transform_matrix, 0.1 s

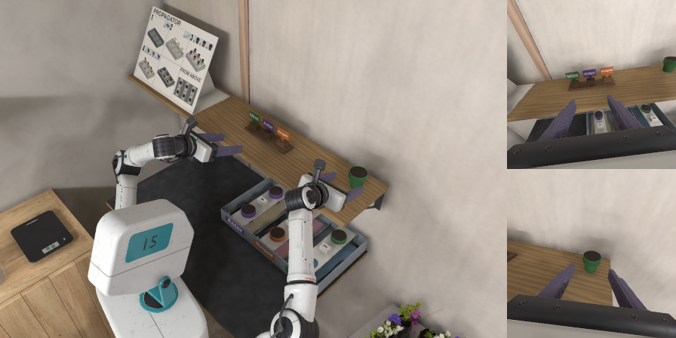R 659 -72 1293, 88 21 -43, 23 -97 0, 82. L 477 273 1304, 89 13 -43, 14 -99 0, 76. Base. Camera -77 -660 2153, 43 61 -66, 82 -57 -1
right matrix: 0.416 0.226 0.881 0.659 0.093 -0.974 0.206 -0.072 0.905 -0.004 -0.426 1.293; gripper: 0.082
left matrix: 0.429 0.144 0.892 0.477 0.066 -0.990 0.128 0.273 0.901 0.004 -0.434 1.304; gripper: 0.076
base: 0.000 0.000 0.000

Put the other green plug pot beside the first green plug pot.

right matrix: 0.408 0.225 0.885 0.680 0.091 -0.974 0.206 -0.066 0.908 -0.004 -0.418 1.294
left matrix: 0.429 0.143 0.892 0.478 0.066 -0.990 0.127 0.273 0.901 0.004 -0.434 1.304
